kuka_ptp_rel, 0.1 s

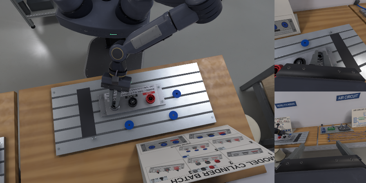R joints 91 1 -4 108 63 97 47, 237 -498 274, 91 30 -30, 31 -95 -2, 110. L joints 25 49 47 118 58 -50 95, 543 116 68, 68 -6 -73, -9 -100 0, 15. Torso joints 534. Base. Camera 759 202 876, -32 1 -95, -10 99 4

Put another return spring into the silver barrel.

L: PTP_REL {A1 -0.05, A2 0.58, A3 -0.27, A4 -0.06, A5 -0.73, A6 -0.18, A7 0.42}
L: GRIP(0.5)
